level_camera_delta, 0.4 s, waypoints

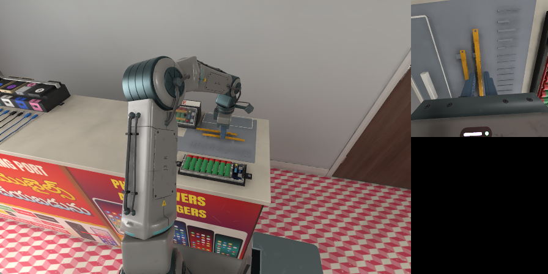R 76 554 626, -1 100 0, -22 0 -98, 18. Base. Head -77 42. Camera 583, 0 68 74, 100 0 0

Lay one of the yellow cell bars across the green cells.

R499508500500500499500 B500500500 E503500
